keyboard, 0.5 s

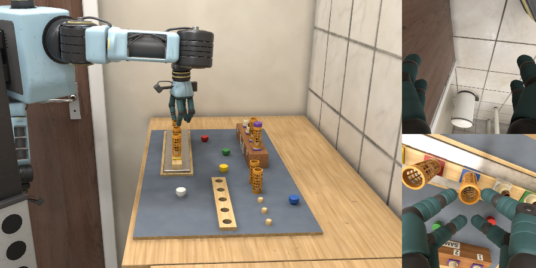R -63 439 1369, 0 100 1, -38 -1 92, 27, tips 19 -22 130, 19 22 131, -19 10 127, -19 -10 127. L -712 877 1455, -29 95 11, 7 14 -99, 112, tips 19 66 131, 19 -66 131, -19 -66 131, -19 66 131. Base. Camera 1463, 0 34 94, 100 0 0

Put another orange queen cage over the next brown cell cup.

R> d53 r29 s68 e11 z18 thumb 0 -6 1 index 0 6 0 middle 0 17 3 ring 0 -17 3
